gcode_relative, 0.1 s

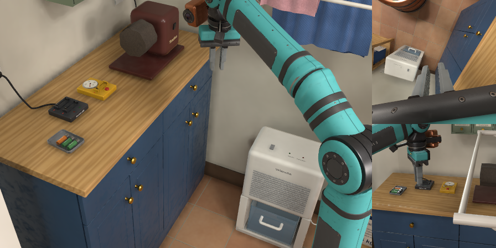R 629 90 269, 0 -1 -100, 20 98 -1, 17. Camera -356 552 906, 73 -28 -62, -33 -94 3

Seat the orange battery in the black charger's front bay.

G91 G1 X6.4 Y24.9 Z-7.3 A0.0 B0.0 C-2.5 S17.4
